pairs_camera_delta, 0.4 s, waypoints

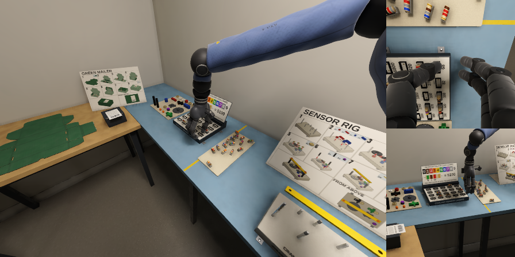R 31 19 707, -2 79 61, -80 36 -49, 35, tips 0 -30 177, 15 28 178, -15 28 178. Camera 540, 0 -78 -62

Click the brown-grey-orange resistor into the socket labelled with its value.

position x=+47 y=+106 z=-113 rotation rx=+0.2 ry=+5.7 rz=+2.7 grip=+1 thumb thumb_x=+0 thumb_y=+0 thumb_z=+0 index index_x=+0 index_y=+1 index_z=+0 middle middle_x=+0 middle_y=+0 middle_z=+0
